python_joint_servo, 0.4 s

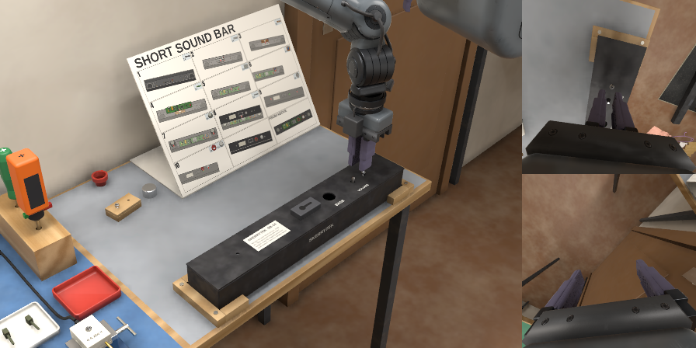R joints 31 1 15 79 -19 -111 25, 580 -331 237, 0 0 -100, 36 93 0, 94. L joints 74 15 -123 113 -60 -29 -66, 254 68 101, 0 0 -100, -95 -32 0, 16. Torso joints 744. Base. Camera -614 724 835, 73 -37 -58, -45 -89 0
right.servo_j([0.541, 0.024, 0.265, 1.386, -0.323, -1.934, 0.430])
right.gripper.move(0.094)
left.servo_j([1.284, 0.255, -2.155, 1.978, -1.053, -0.508, -1.144])
left.gripper.move(0.016)
torso.move(0.744)
base.move(0.000, 0.000, 0.000)

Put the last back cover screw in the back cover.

left.servo_j([1.317, 0.505, -2.122, 2.055, -1.050, -0.496, -0.905])
left.gripper.move(0.020)
